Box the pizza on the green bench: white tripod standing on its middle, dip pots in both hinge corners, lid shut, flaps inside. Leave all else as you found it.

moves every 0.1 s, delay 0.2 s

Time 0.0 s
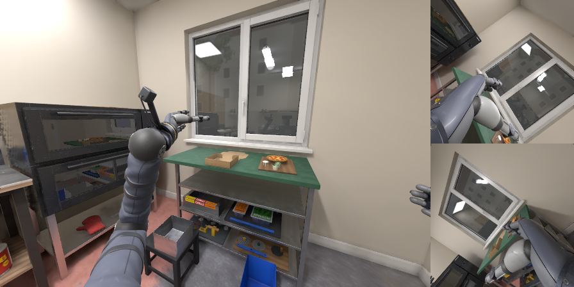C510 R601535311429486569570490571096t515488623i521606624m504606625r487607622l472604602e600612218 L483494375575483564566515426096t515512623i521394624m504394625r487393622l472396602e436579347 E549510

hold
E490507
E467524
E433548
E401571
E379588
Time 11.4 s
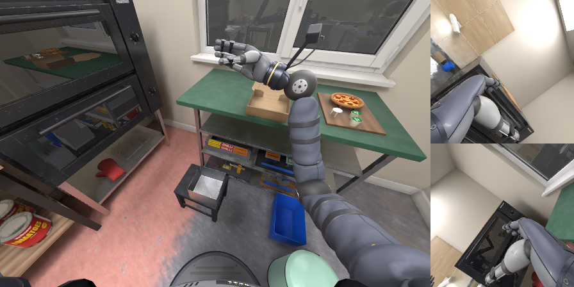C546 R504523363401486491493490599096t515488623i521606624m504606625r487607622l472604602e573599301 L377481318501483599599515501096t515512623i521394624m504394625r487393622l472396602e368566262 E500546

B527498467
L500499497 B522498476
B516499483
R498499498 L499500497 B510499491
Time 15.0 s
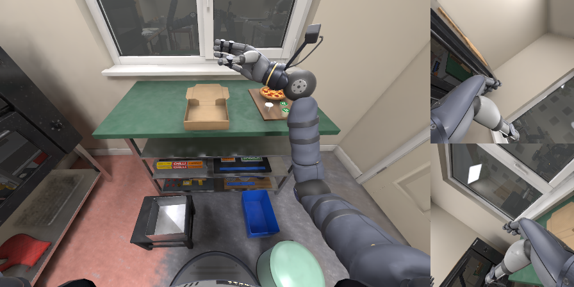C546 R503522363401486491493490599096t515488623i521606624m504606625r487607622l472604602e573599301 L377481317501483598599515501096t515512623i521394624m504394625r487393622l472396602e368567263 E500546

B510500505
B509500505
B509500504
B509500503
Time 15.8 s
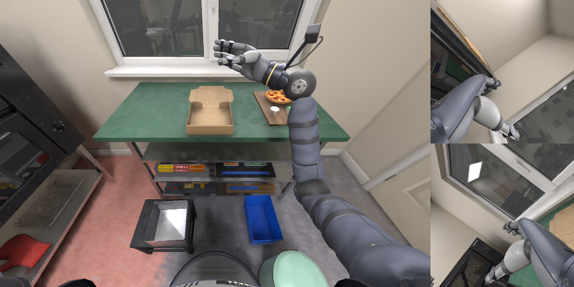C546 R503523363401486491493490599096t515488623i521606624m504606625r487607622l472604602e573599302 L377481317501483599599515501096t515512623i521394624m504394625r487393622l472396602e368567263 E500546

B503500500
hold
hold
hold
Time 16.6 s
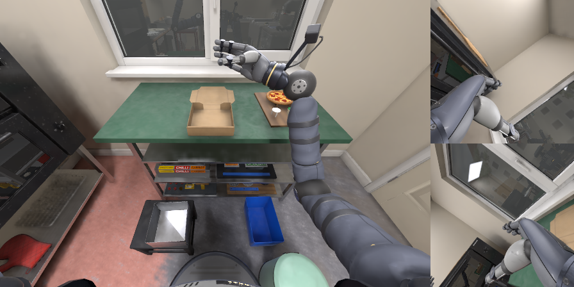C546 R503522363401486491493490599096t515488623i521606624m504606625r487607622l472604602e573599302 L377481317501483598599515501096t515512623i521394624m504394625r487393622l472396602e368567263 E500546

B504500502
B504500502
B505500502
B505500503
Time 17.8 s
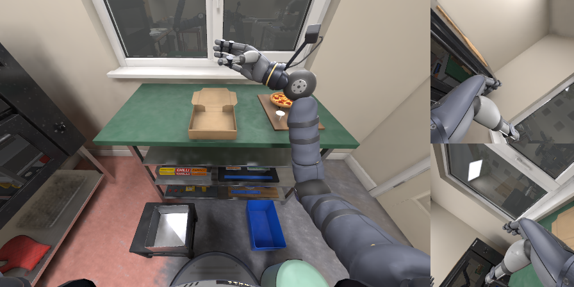C546 R503523363401486491493490599096t515488623i521606624m504606625r487607622l472604602e573599301 L377482317501483599599515501096t515512623i521394624m504394625r487393622l472396602e368567262 E500546

hold
hold
hold
hold
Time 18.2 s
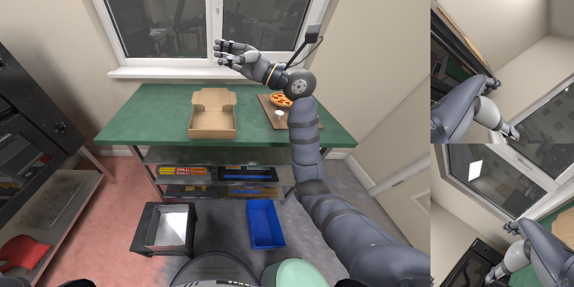C546 R503523363401486491493490599096t515488623i521606624m504606625r487607622l472604602e573599301 L377482317501483599599515501096t515512623i521394624m504394625r487393622l472396602e368567262 E500546

hold
hold
hold
hold
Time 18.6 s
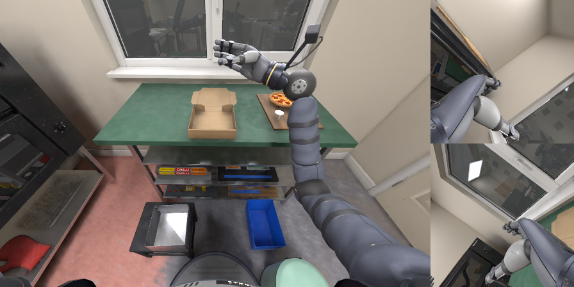C546 R503523363401486491493490599096t515488623i521606624m504606625r487607622l472604602e573599302 L377481317501483598599515501096t515512623i521394624m504394625r487393622l472396602e368567263 E500546

hold
hold
hold
hold
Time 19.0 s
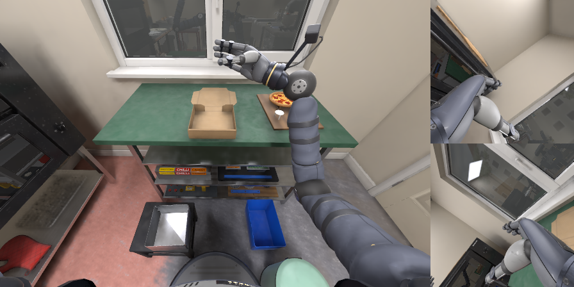C546 R503523363401486491493490599096t515488623i521606624m504606625r487607622l472604602e573599302 L377481317501483598599515501096t515512623i521394624m504394625r487393622l472396602e368567263 E500546

hold
B498500499
B495500498
B494500497
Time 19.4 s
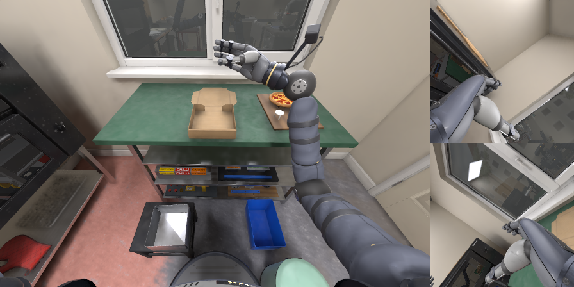C546 R503523363401486491493490599096t515488623i521606624m504606625r487607622l472604602e573599302 L377481317501483599599515501096t515512623i521394624m504394625r487393622l472396602e368567263 E500546

B496500497
B502500501
hold
B502500504
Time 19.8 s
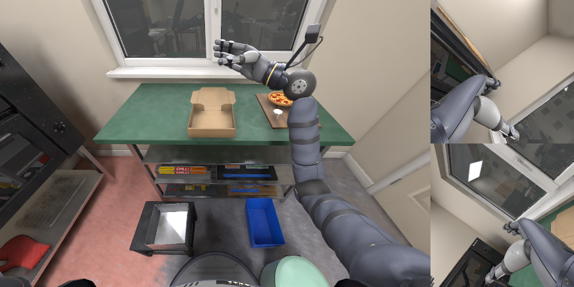C546 R503522363401486491493490599096t515488623i521606624m504606625r487607622l472604602e573599302 L377481317501482598599515501096t515512623i521394624m504394625r487393622l472396602e368567263 E500546

hold
B500500503
B500500504
B500500504
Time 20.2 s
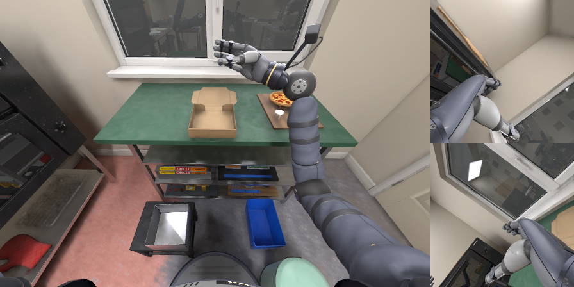C546 R503522363401486491493490599096t515488623i521606624m504606625r487607622l472604602e573599302 L377481317501482598599515501096t515512623i521394624m504394625r487393622l472396602e368567264 E500546

B500500504
B500500505
B500500506
B500500506
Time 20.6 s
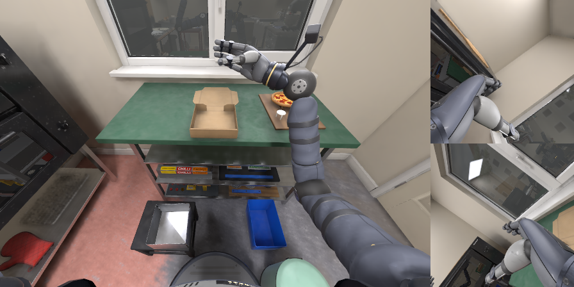C546 R503523363401486491493490599096t515488623i521606624m504606625r487607622l472604602e573599302 L377481317501483598599515501096t515512623i521394624m504394625r487393622l472396602e368567263 E500546

B500500506
B500500506
B500500507
B500500508
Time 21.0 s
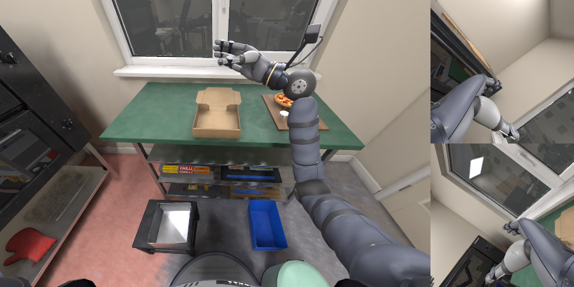C546 R503523363401486491493490599096t515488623i521606624m504606625r487607622l472604602e573599302 L377481317501483598599515501096t515512623i521394624m504394625r487393622l472396602e368567263 E500546

B500500508
B500500508
B500500508
B500500509
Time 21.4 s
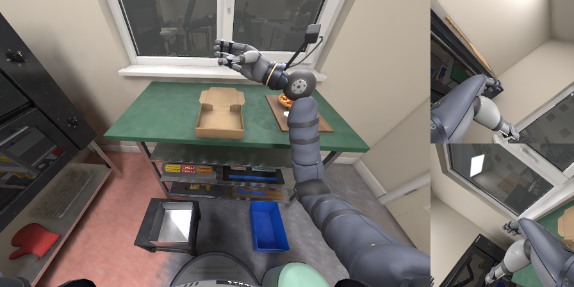C546 R503523363401486491493490599096t515488623i521606624m504606625r487607622l472604602e573599302 L377481317501483598599515501096t515512623i521394624m504394625r487393622l472396602e368567263 E500546

B500500509
B500500509
B500500509
B500500509
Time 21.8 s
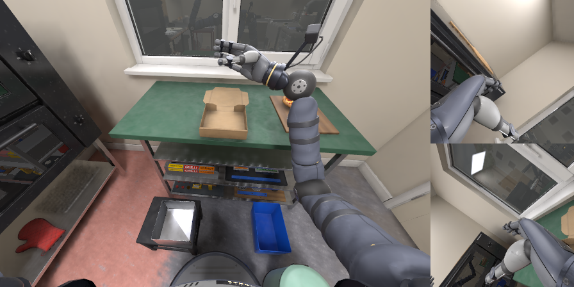C546 R503523363401486491493490599096t515488623i521606624m504606625r487607622l472604602e573599302 L377481317501483598599515501096t515512623i521394624m504394625r487393622l472396602e368567263 E500546

B500500509
B500500508
B500500508
B500500509
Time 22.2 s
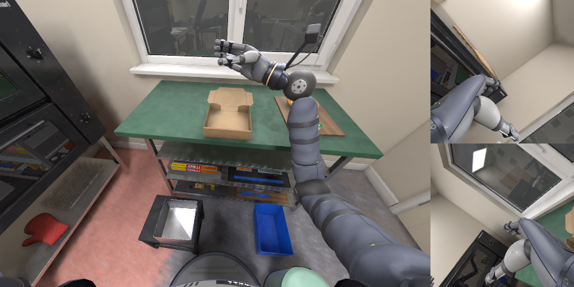C546 R503523363401486491493490599096t515488623i521606624m504606625r487607622l472604602e573599302 L377481317501483598599515501096t515512623i521394624m504394625r487393622l472396602e368567263 E500546

B500500509
B500500508
B500500507
B500500507
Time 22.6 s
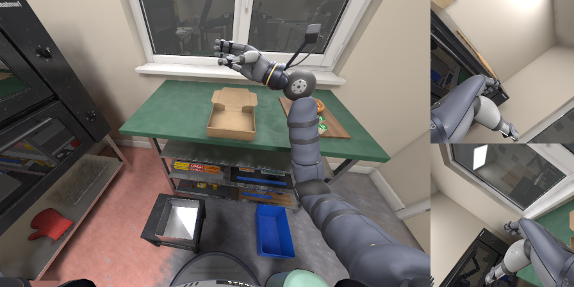C546 R503523363401486491493490599096t515488623i521606624m504606625r487607622l472604602e573599302 L377481317501483598599515501096t515512623i521394624m504394625r487393622l472396602e368567263 E500546

B500500507
B500500507
B500500507
B500500506
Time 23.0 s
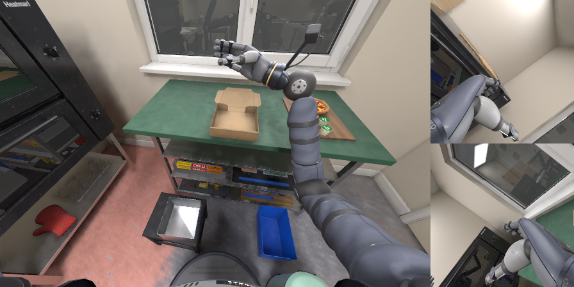C546 R503523363401486491493490599096t515488623i521606624m504606625r487607622l472604602e573599302 L377481317501483598599515501096t515512623i521394624m504394625r487393622l472396602e368567263 E500546

B500500505
B500500505
B500500505
B500500504
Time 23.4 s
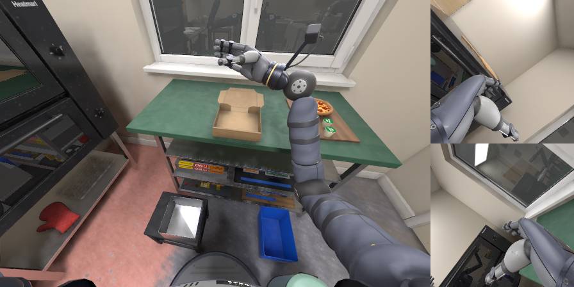C546 R503523363401486491493490599096t515488623i521606624m504606625r487607622l472604602e573599302 L377481317501483598599515501096t515512623i521394624m504394625r487393622l472396602e368567263 E500546

B500500503
hold
B500500502
hold
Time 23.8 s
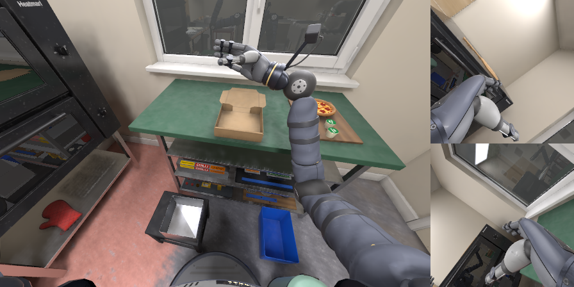C546 R503523363401486491493490599096t515488623i521606624m504606625r487607622l472604602e573599302 L377481317501483598599515501096t515512623i521394624m504394625r487393622l472396602e368567263 E500546

hold
B500500505
B500500519
R499500500 B500500537
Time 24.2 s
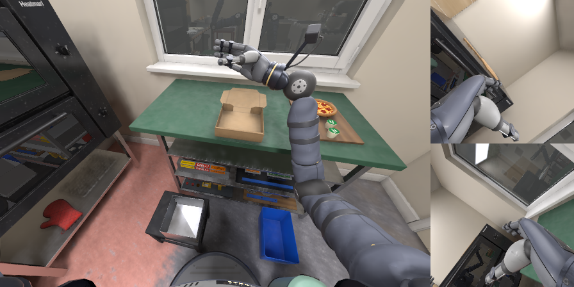C546 R503523363401486491493490599096t515488623i521606624m504606625r487607622l472604602e573599302 L377481317501483598599515501096t515512623i521394624m504394625r487393622l472396602e368567263 E500546

L498500498 B500500551
R497499499 B500500556
L499500498 B500500553
B500500541
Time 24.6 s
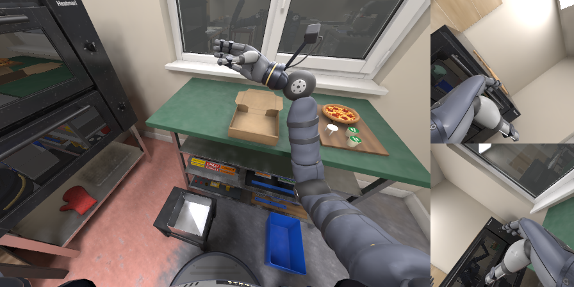C546 R503523363401486491493490599096t515488623i521606624m504606625r487607622l472604602e573599302 L377481317501483598599515502096t515512623i521394624m504394625r487393622l472396602e368567263 E500546

L502500501 B500500523
B501500510
R503501500 L502499502 B502500516
L501499501 B503500533
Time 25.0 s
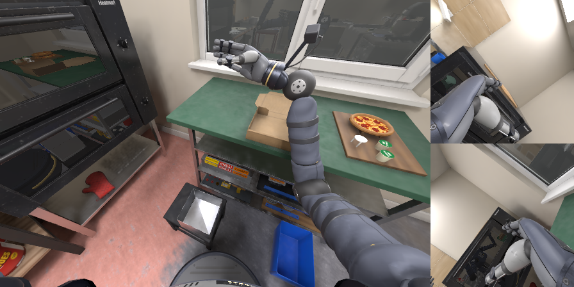C546 R503522363401486491493490599096t515488623i521606624m504606625r487607622l472604602e573599302 L377482317501483598599515501096t515512623i521394624m504394625r487393622l472396602e368567264 E500546

R498500500 L498500498 B504500550
R495499499 B505500560
L498501499 B506500563
B505500559
